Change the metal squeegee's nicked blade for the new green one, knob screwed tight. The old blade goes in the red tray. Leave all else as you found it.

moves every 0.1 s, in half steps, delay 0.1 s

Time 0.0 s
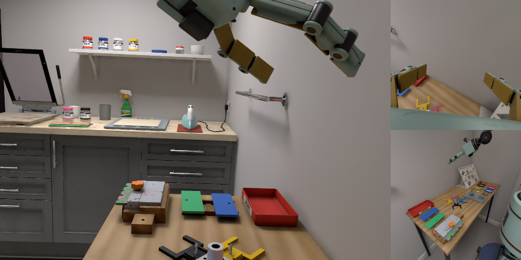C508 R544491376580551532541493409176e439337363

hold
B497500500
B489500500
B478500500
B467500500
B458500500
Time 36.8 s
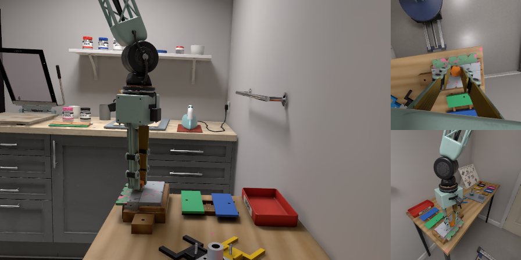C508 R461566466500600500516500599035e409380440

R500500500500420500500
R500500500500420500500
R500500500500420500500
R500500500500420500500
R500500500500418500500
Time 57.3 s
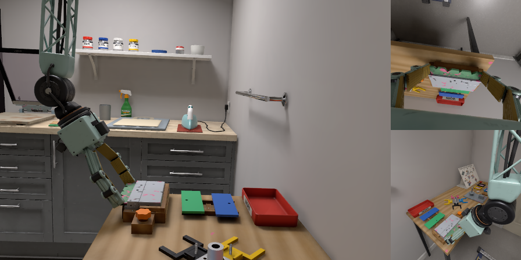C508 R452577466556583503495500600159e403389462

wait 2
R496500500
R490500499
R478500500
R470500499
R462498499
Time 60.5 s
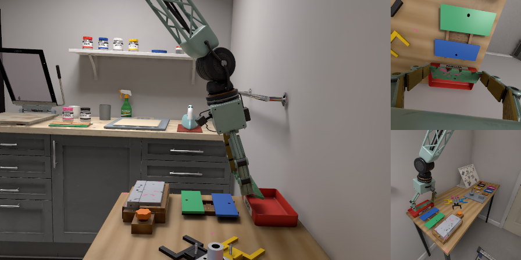C508 R538565471527596507493495600159e430405433

R562520504493502491500
R546522504495502491500
R530516505
R516512505
R506504503
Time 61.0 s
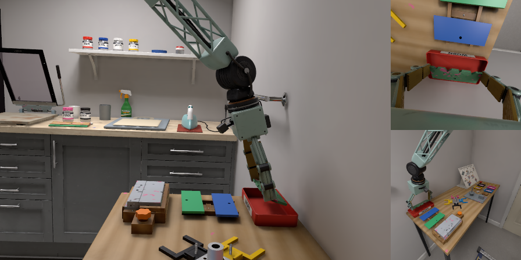C508 R552570471530595501495500600159e437420436

hold
hold
R498500502
hold
hold
hold
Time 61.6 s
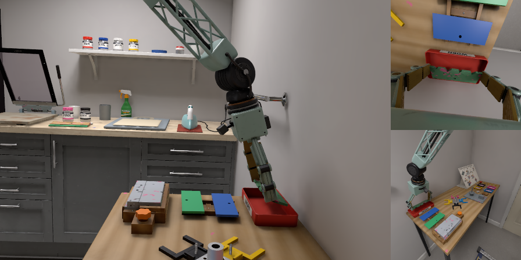C508 R552571472531595502495500600159e437420437

R502504500
R502510498
R502518498
R502524498
R504530498500500498500
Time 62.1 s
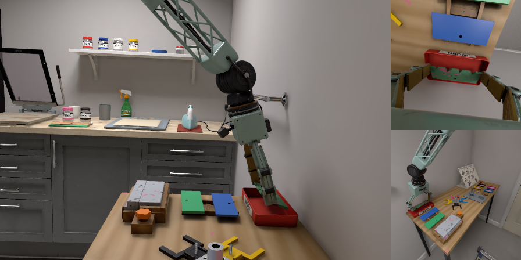C508 R553573471530595502495500600159e438422437

R504532498
R502526498
R500520500
R498514500
R500508500500500500510
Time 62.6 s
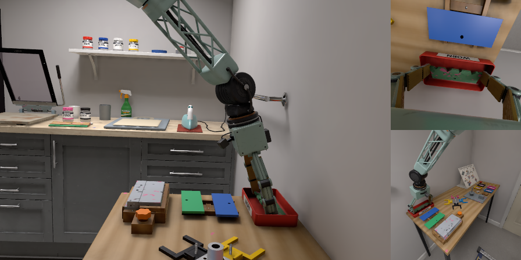C508 R554581471531595502495500600159e440427437

R500502500500500500505
hold
hold
hold
hold
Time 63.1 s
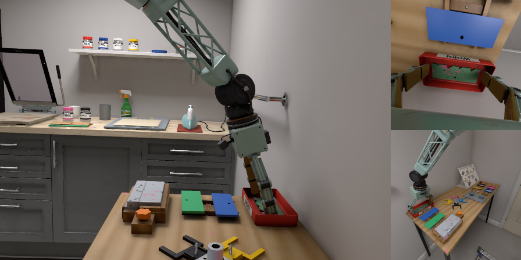C508 R553581471531595502495500600164e440428437

hold
R500494500
R500486500
R498470500
R496460500500500502500
R488456501499500508500
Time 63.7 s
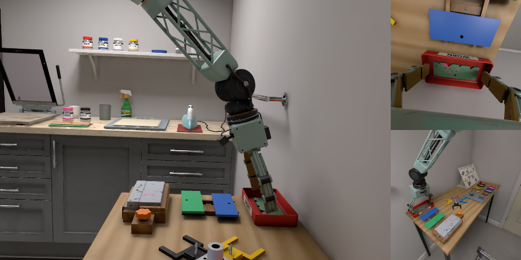C508 R553577471531595502495500600164e439425437

R480460502499500514503
R466472503498498522500
R452486502497498528504
R444496503497498534500
R435500504497498538500
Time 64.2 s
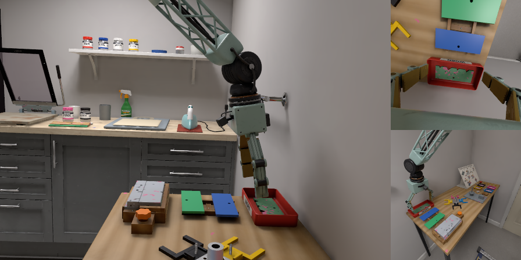C508 R544569471515599501494500600169e438421436

R435502504499498538500
R435502504499498538505
R436502502498498540500
R436504502496500542500
R438506502496500540500
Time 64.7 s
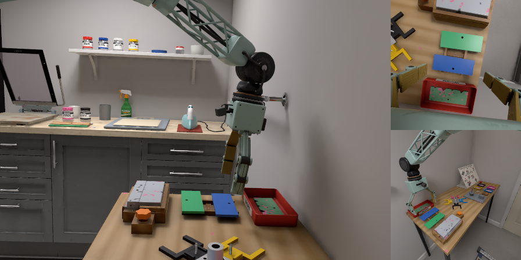C508 R527568473483599498493500600173e441432437

R440508503499498536503
R445512503499498528500
R456516502498500522500
R468520501499500514500
R480522500499500508500
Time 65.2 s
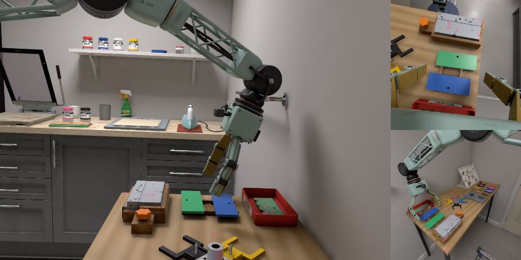C508 R513571474460592496492500600176e445446439

R486516499
R494512501
R498504500
hold
hold
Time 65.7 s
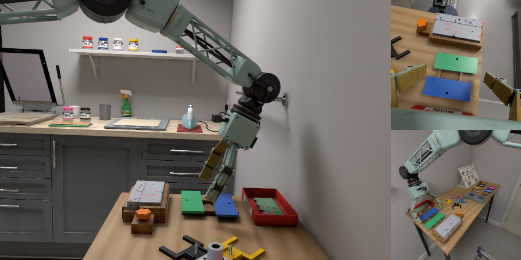C508 R511574473458591496492500600176e446448439

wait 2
R498502500
R496508500
R494514499
R492522499
R488528499
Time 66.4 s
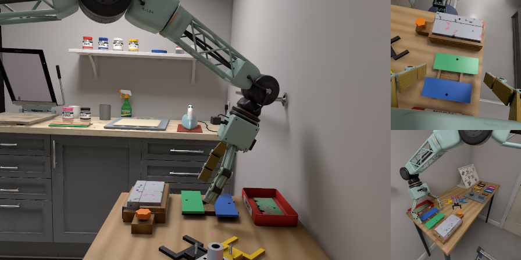C508 R510576473458591496492500600176e446448439

R488530497
R490526497
R490522499
R492516499
R496510500
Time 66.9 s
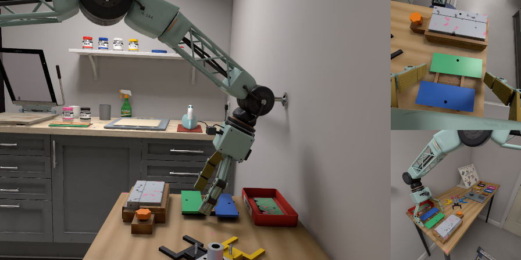C508 R507584473458591496492500600176e446450440

hold
hold
R500500500500500500474
hold
hold
hold
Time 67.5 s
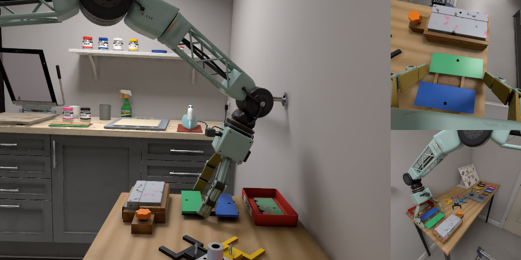C508 R507585473458591496492500600167e446450440

hold
hold
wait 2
R500492500
R500480500
R500460500
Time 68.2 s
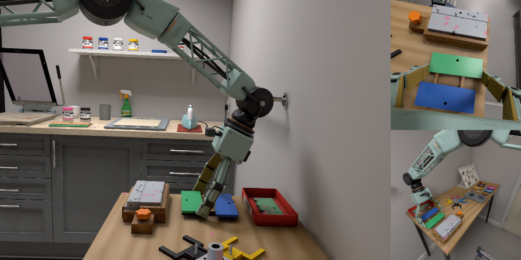C508 R507584473458591496492500600159e446449440

R500444500
R498434500500498502500
R496434500500494502500
R490448499500486502500
R484464497500478502500
